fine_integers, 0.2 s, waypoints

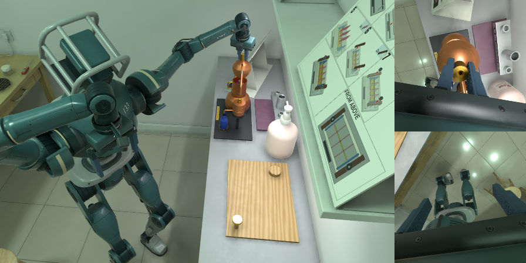R 328 -128 488, 0 0 -100, 0 -100 0, 110. L 131 778 342, -5 25 -97, 98 19 0, 22. Base. Camera 871 -408 1117, -49 55 -68, 75 66 -1
32835,-12794,48810,31416,10,10,11000,13143,77782,34227,-18609,-22640,-2391,2210,0,0,0

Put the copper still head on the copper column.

32861,-12853,48759,31417,2,3,11000,12201,78566,32275,-18269,-22838,-2368,48,-19,6,0
